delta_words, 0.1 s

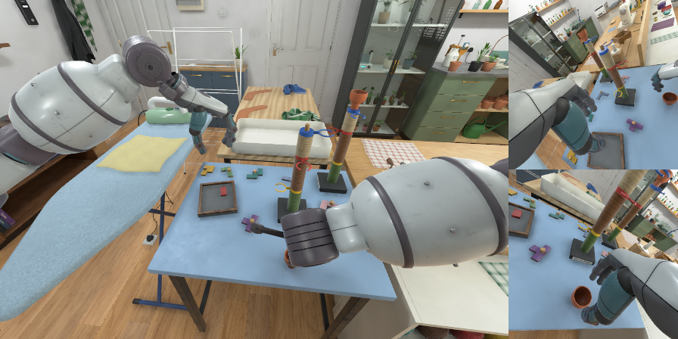R 124 525 313, 0 100 -1, 44 1 90, 64, tips 21 16 153, 34 100 155, 9 100 155. L -113 299 507, -1 100 -1, -80 -1 -60, 58, tips 22 -19 153, 33 -98 154, 9 -97 154. Head 18 38. Camera 1388, 0 61 79, 100 0 0

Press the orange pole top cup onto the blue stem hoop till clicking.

R left 6 down 14 away 3 cw 1 close 1t500501500i500500500m500500500 L right 0 tipaway 0t500500500i500500500m500500500
